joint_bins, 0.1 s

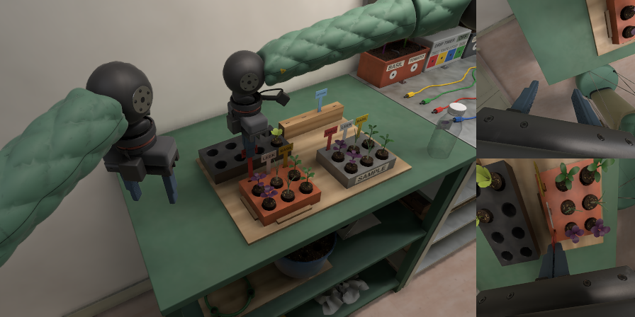R joints 114 12 -105 98 -68 78 -15, 693 160 153, 0 -1 -100, -100 -8 0, 1. L joints 132 74 -112 125 110 -99 19, 567 401 237, 0 0 -100, -52 -86 0, 60. Torso joints 558. Camera 124 388 670, 71 -25 -66, -38 -92 -6

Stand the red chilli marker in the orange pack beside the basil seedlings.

128 128 128 128 128 128 128 0 128 128 128 128 128 128 128 138 128
